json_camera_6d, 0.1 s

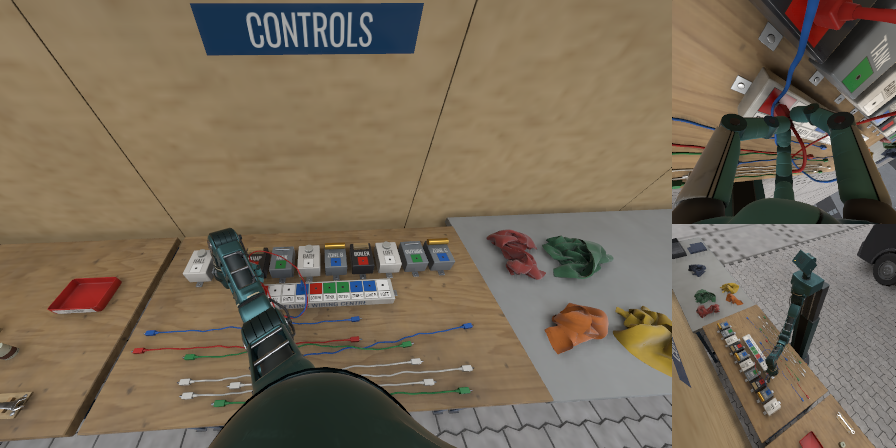R -268 212 764, 39 59 71, 90 -41 -16, 7, tips 0 -1 142, 15 9 150, -15 9 150. Base. Camera 771, 0 -70 -72
{"arm": {"position": [-0.268, 0.212, 0.764], "rotation": [-0.194, -0.698, 0.689, 0.899, -0.407, -0.159], "gripper": 0.007, "thumb": [0.000, -0.001, 0.142], "index": [0.015, 0.009, 0.150], "middle": [-0.015, 0.009, 0.150]}, "base": [0.000, 0.000, 0.000]}

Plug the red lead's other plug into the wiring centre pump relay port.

{"arm": {"position": [-0.263, 0.204, 0.757], "rotation": [-0.186, -0.699, 0.691, 0.917, -0.375, -0.133], "gripper": 0.006, "thumb": [0.000, 0.000, 0.141], "index": [0.014, 0.009, 0.150], "middle": [-0.014, 0.008, 0.150]}, "base": [0.000, 0.000, 0.000]}
